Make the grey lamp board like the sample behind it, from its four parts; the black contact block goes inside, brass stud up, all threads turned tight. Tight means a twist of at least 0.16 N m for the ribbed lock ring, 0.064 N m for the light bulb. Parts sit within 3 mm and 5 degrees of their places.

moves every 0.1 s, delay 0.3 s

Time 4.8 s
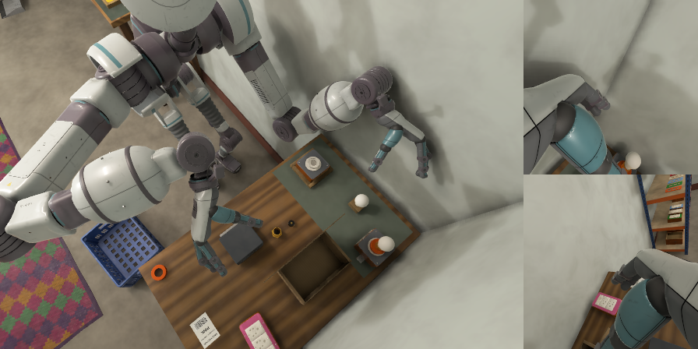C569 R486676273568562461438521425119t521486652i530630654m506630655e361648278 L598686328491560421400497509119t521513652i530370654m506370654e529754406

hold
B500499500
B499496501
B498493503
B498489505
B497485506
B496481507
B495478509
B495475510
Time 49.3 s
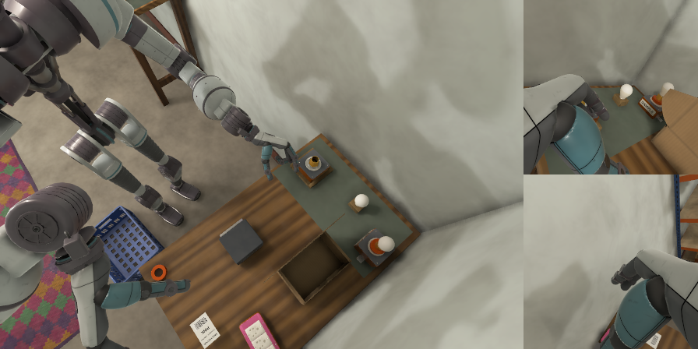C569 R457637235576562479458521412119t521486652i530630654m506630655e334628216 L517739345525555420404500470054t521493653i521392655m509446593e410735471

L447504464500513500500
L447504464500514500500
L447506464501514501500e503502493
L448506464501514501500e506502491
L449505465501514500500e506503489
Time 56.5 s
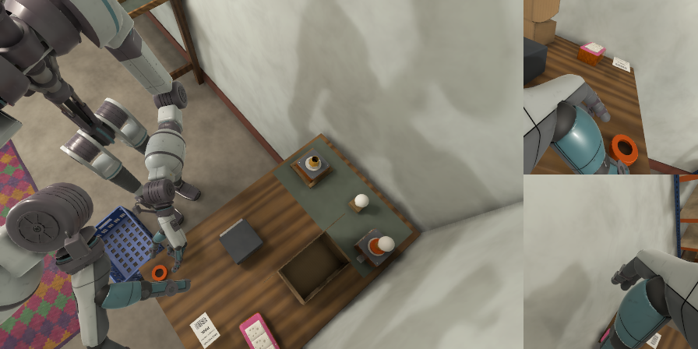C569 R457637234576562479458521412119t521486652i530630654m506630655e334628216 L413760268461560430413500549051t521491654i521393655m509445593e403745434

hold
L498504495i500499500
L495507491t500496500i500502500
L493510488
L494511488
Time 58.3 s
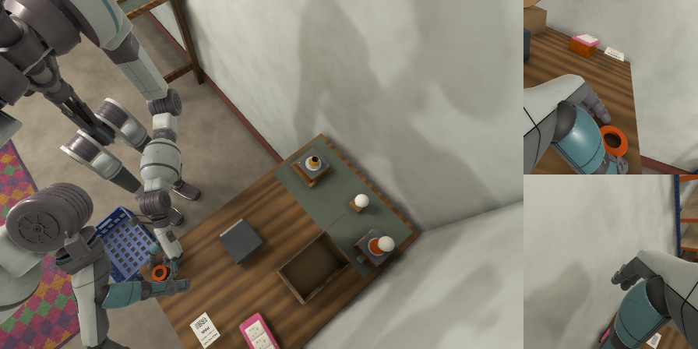C569 R457637235576562479458521412119t521486652i530630654m506630655e334628216 L408766260461560430413500549040t522482654i522398655m509445593e398746427

L500488499t500497500i500505500
L500487500t500496500i500506500
L500488500t500496500i500506500
L500493500t500496500i501507500
Lt500495500i501507500
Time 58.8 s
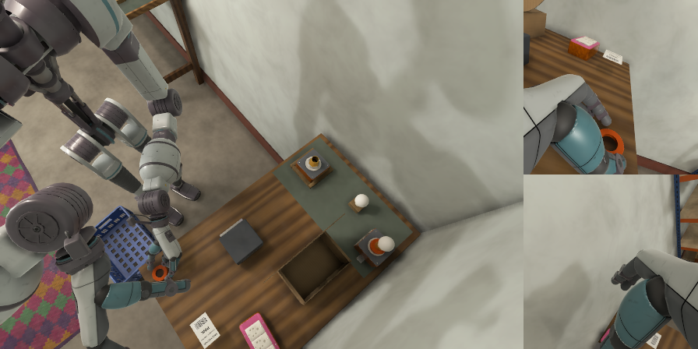C569 R457637234576562479458521412119t521486652i530630654m506630655e334628216 L408763260461560430413500549032t521477654i521403655m509445593e398746426

Lt500495500i501507500
Lt501495500i501507500
Lt500495500i501507500
Lt500495500i501507500
Lt500495500i501507500
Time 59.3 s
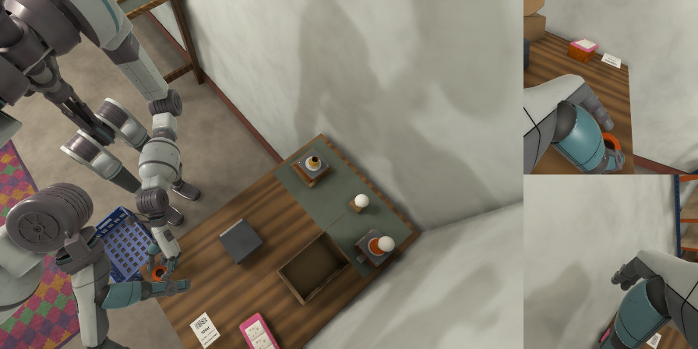C569 R457637234576562479458521412119t521486652i530630654m506630655e334628216 L408760260461560430413500549020t521470654i523414655m509445593e398746426

Lt500495500i501507500
Lt500494500i501507500
Lt500494500i501507500
Lt500494500i501507500
Lt500494500i501507500
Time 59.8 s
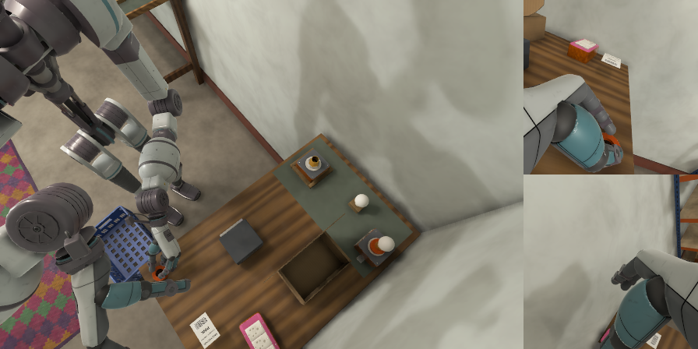C569 R457637235576562479458521412119t521486652i530630654m506630655e334628216 L408760260461560430413500549009t522464654i524424655m509445593e399746426

Lt500494499
Lt500498499i499497499
L501500501t500503500i498490500
L502500502t500508500i498486500
L502500503t499511500i498487500
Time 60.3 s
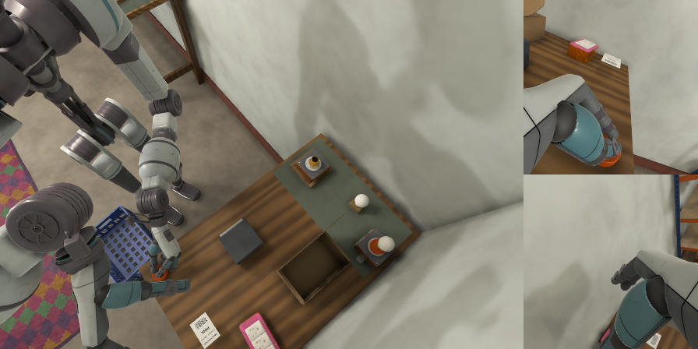C569 R457637235576562479458521412119t521486652i530630654m506630655e334628216 L408760260461560430413500549000t522454653i525434655m509445593e399746426

L502500503t500512500i499489500
L502501503t500512500i499490500
L502501503t500512500i498489500
L502501503t500512500i499489499
L502500503t500512500i499489499
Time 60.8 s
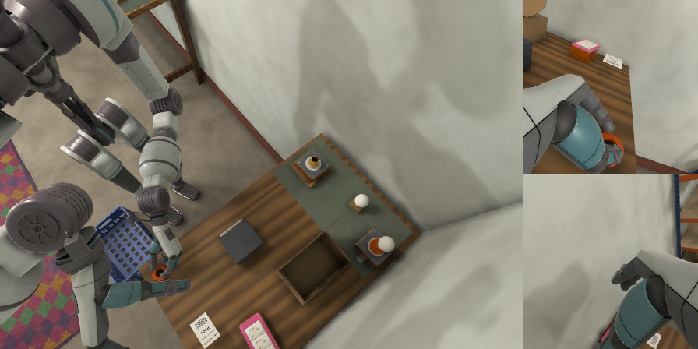C569 R457637235576562479458521412119t521486652i530630654m506630655e334628216 L409760261461560430413500549012t521464653i523419655m509445593e399746427

L502500503t500512500i499489500
L502501503t500510500i500490500
L502501503t500506500i500494500
L502501503
L501500502
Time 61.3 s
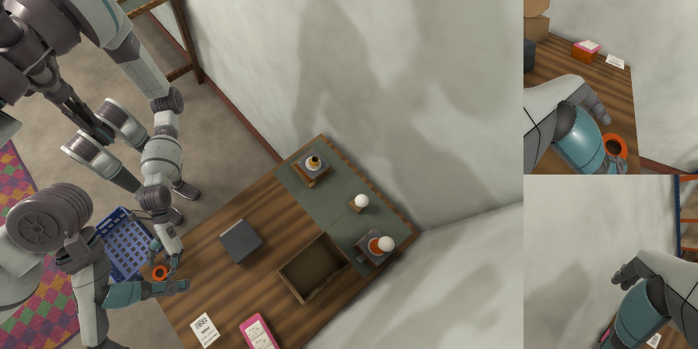C569 R457637235576562479458521412119t521486652i530630654m506630655e334628216 L410760263461560430413500549041t521484653i521400655m509445593e400746429

L501500502
L502500503
L502501503e505499504
L502500503
L502500503
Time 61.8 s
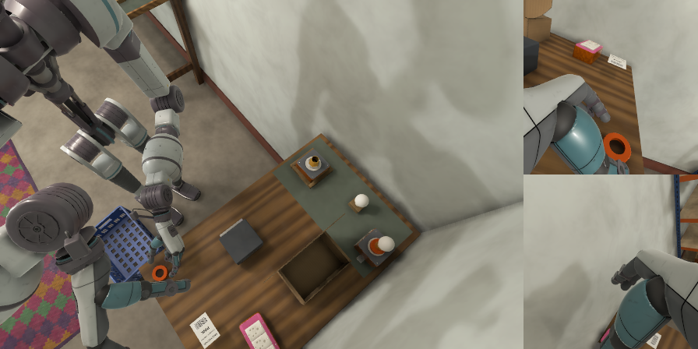C569 R457637234576562479458521412119t521486652i530630654m506630655e334628216 L411761265461560430413500549047t521488653i521396654m509445593e400746430

L502501503
L501501503
hold
hold
hold
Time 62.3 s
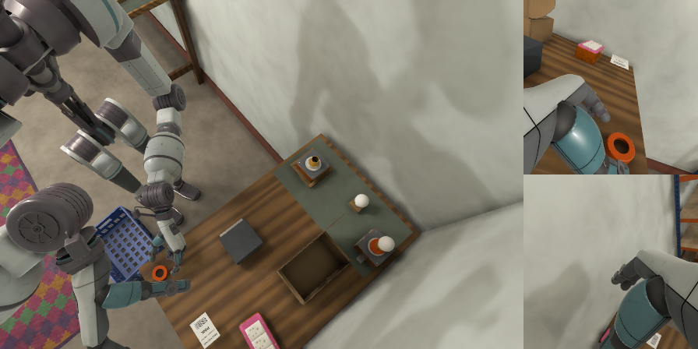C569 R457637235576562479458521412119t521486652i530630654m506630655e334628216 L412761266461560430413500549047t521488653i521396654m509445593e402745432

L498503495t500495500i500504500
L496507491t500493500i500505500
L494509489i500505500
L494510489t500496500i500505500
L494508490t500496500i500505500
L496506493i500505500
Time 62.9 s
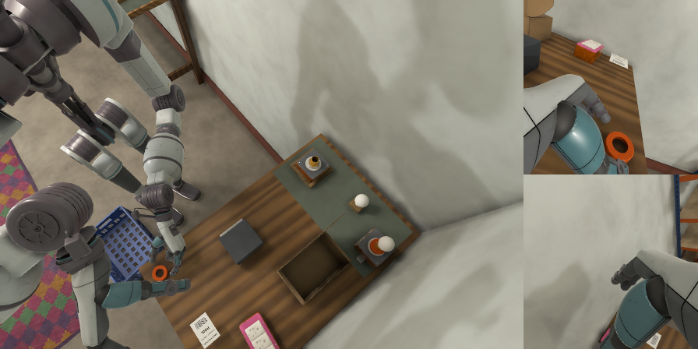C569 R457637235576562479458521412119t521486652i530630654m506630655e334628216 L412762265461560430413500549044t521486653i521398654m509445593e401745430

L498503496t500497500i500505500
Lt500496500i500505500
Lt500501500i500501500
Lt500496500i500504500m500500499
Lt500492499i501508499m500501496
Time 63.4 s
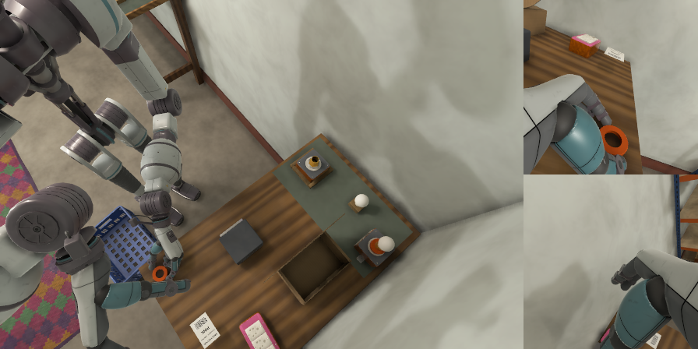C569 R457637234576562479458521412119t521486652i530630654m506630655e334628216 L409766260461560430413500549034t521479653i521405655m509445593e398746426

Lt500488498i501511498
Lm500500496
Lt500487498i501512498m500500496
Lm500500496
L500498500m500500496
L500495500m500500496
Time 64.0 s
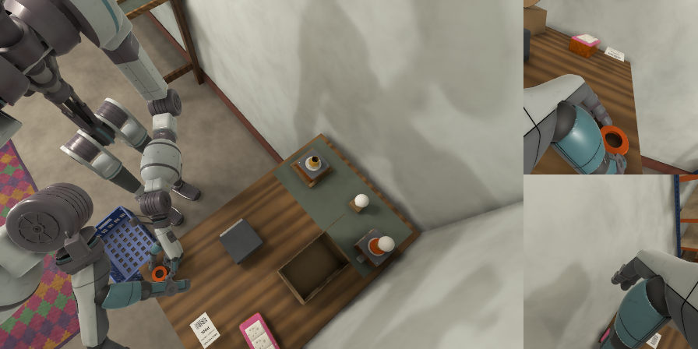C569 R457637235576562479458521412119t521486652i530630654m506630655e334628216 L409766260461560430413500549030t522478653i522408654m509446589e398746426

L500492500
L500489500m500500496e505499500
L500488500
L500489500
L499494499t501487498m500499498
